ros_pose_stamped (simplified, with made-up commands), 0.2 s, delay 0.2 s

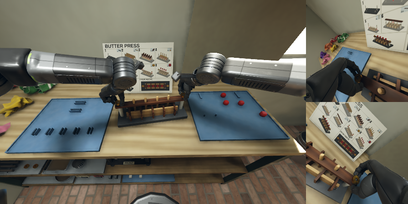R 580 -94 121, -1 -1 -100, 97 25 -1, 28, tips 15 25 124, 23 68 125, 7 68 125, -9 39 64, -22 40 58. L 502 212 122, 1 -1 -100, -43 -90 0, 27, tips 15 -26 124, 24 -68 126, 6 -68 126, -10 -41 64, -22 -40 58. Base. Head 6 37. Camera 154 8 498, 69 8 -72, 10 -99 -2
right_pose: {position: {x: 0.5801, y: -0.0945, z: 0.1213}, orientation: {x: 0.610, y: 0.792, z: -0.005, w: 0.001}}
right_gripper: {position: 0.0283}
right_thumb: {thumb_x: 0.0148, thumb_y: 0.0248, thumb_z: 0.1245}
right_index: {index_x: 0.0234, index_y: 0.0684, index_z: 0.1252}
right_middle: {middle_x: 0.0065, middle_y: 0.0679, middle_z: 0.1250}
right_ring: {ring_x: -0.0093, ring_y: 0.0395, ring_z: 0.0636}
right_little: {little_x: -0.0215, little_y: 0.0397, little_z: 0.0583}
left_pose: {position: {x: 0.5022, y: 0.2121, z: 0.1218}, orientation: {x: 0.976, y: -0.220, z: 0.004, w: 0.003}}
left_gripper: {position: 0.0273}
left_thumb: {thumb_x: 0.0154, thumb_y: -0.0259, thumb_z: 0.1244}
left_index: {index_x: 0.0242, index_y: -0.0683, index_z: 0.1257}
left_middle: {middle_x: 0.0057, middle_y: -0.0682, middle_z: 0.1255}
left_ring: {ring_x: -0.0098, ring_y: -0.0411, ring_z: 0.0638}
left_little: {little_x: -0.0220, little_y: -0.0396, little_z: 0.0579}
base: {forward: 0.0000, left: 0.0000, turn_left: 0.000}
head: {pan: 0.100, tilt: 0.648}

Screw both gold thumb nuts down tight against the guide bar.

right_pose: {position: {x: 0.5816, y: -0.0946, z: 0.1212}, orientation: {x: 0.321, y: 0.947, z: -0.002, w: -0.001}}
right_gripper: {position: 0.0180}
right_thumb: {thumb_x: 0.0148, thumb_y: 0.0308, thumb_z: 0.1245}
right_index: {index_x: 0.0234, index_y: 0.0644, index_z: 0.1252}
right_middle: {middle_x: 0.0065, middle_y: 0.0629, middle_z: 0.1250}
right_ring: {ring_x: -0.0103, ring_y: 0.0397, ring_z: 0.0650}
right_little: {little_x: -0.0215, little_y: 0.0386, little_z: 0.0593}
left_pose: {position: {x: 0.5022, y: 0.2121, z: 0.1226}, orientation: {x: 0.994, y: 0.113, z: 0.000, w: 0.001}}
left_gripper: {position: 0.0162}
left_thumb: {thumb_x: 0.0154, thumb_y: -0.0309, thumb_z: 0.1244}
left_index: {index_x: 0.0242, index_y: -0.0605, index_z: 0.1258}
left_middle: {middle_x: 0.0068, middle_y: -0.0632, middle_z: 0.1255}
left_ring: {ring_x: -0.0098, ring_y: -0.0401, ring_z: 0.0658}
left_little: {little_x: -0.0210, little_y: -0.0386, little_z: 0.0599}
